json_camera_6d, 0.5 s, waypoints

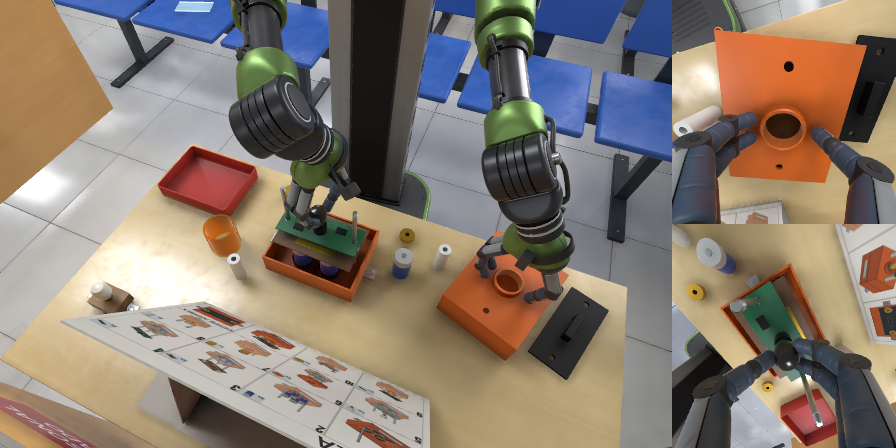R -28 -22 681, -3 61 79, -74 51 -43, 17, tips 0 -16 142, 12 18 145, -12 17 145. L 287 95 680, 1 56 83, 73 56 -40, 59, tips 0 39 145, 12 -38 147, -12 -38 146. Base. Camera 693, -2 -57 -82
{"right": {"position": [-0.028, -0.022, 0.681], "rotation": [0.668, 0.602, -0.439, -0.744, 0.515, -0.426], "gripper": 0.017, "thumb": [0.000, -0.016, 0.142], "index": [0.012, 0.018, 0.145], "middle": [-0.012, 0.017, 0.145]}, "left": {"position": [0.287, 0.095, 0.680], "rotation": [0.688, -0.604, 0.403, 0.726, 0.562, -0.396], "gripper": 0.059, "thumb": [0.000, 0.039, 0.145], "index": [0.012, -0.038, 0.147], "middle": [-0.012, -0.038, 0.146]}, "base": [0.000, 0.000, 0.000]}

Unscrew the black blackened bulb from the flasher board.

{"right": {"position": [-0.027, -0.023, 0.681], "rotation": [0.848, 0.429, -0.312, -0.530, 0.669, -0.520], "gripper": 0.002, "thumb": [0.000, 0.014, 0.125], "index": [0.012, -0.010, 0.132], "middle": [-0.012, -0.009, 0.133]}, "left": {"position": [0.287, 0.096, 0.681], "rotation": [0.688, -0.603, 0.403, 0.726, 0.563, -0.395], "gripper": 0.060, "thumb": [0.000, 0.038, 0.146], "index": [0.012, -0.037, 0.146], "middle": [-0.012, -0.038, 0.146]}, "base": [0.000, 0.000, 0.000]}
